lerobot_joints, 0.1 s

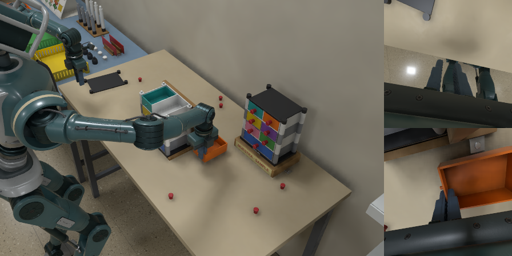R joints 97 50 -119 73 -78 68 111, 534 -377 38, 0 0 -100, 100 -1 0, 2. L joints 102 62 -101 134 -86 86 -109, 324 216 137, 0 0 -100, -1 -100 0, 20. Torso joints 401. Base. Camera -140 -1168 1088, 46 59 -66, 80 -61 2
{"right_j1.pos": 97.0, "right_j2.pos": 49.7, "right_j3.pos": -119.5, "right_j4.pos": 73.1, "right_j5.pos": -77.9, "right_j6.pos": 68.4, "right_j7.pos": 110.6, "right_grip.pos": 2, "left_j1.pos": 102.1, "left_j2.pos": 61.7, "left_j3.pos": -101.5, "left_j4.pos": 134.0, "left_j5.pos": -86.2, "left_j6.pos": 85.8, "left_j7.pos": -108.9, "left_grip.pos": 19, "t1.pos": 401.4, "forward.pos": 0.0, "left.pos": 0.0, "turn_left.pos": 0.0}

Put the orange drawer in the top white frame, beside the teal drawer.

{"right_j1.pos": 100.5, "right_j2.pos": 50.7, "right_j3.pos": -118.5, "right_j4.pos": 74.3, "right_j5.pos": -77.6, "right_j6.pos": 72.4, "right_j7.pos": 110.8, "right_grip.pos": 0, "left_j1.pos": 102.1, "left_j2.pos": 61.7, "left_j3.pos": -101.5, "left_j4.pos": 134.0, "left_j5.pos": -86.2, "left_j6.pos": 85.8, "left_j7.pos": -108.9, "left_grip.pos": 19, "t1.pos": 401.5, "forward.pos": 0.0, "left.pos": -0.2, "turn_left.pos": 0.0}
